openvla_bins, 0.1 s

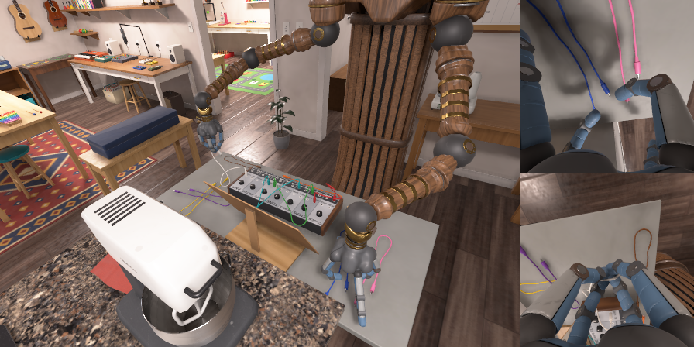R -252 -131 1476, 10 80 59, 100 -7 -6, 0, tips 0 -6 175, 12 -4 177, 5 7 176, -7 4 176. L 289 342 881, 9 80 59, 100 -6 -7, 44, tips 0 32 163, 146 0 157, 0 -32 163, -146 0 157. Base. Camera 879, -9 -80 -59

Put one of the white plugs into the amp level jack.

127 141 140 128 129 128 0 128 128 128 128 128 128 128 128 128 128 128 128 128 128 128 128 128 128 58 128 128 128 128 128 128 128 128 128 128 128 128 128 128 128
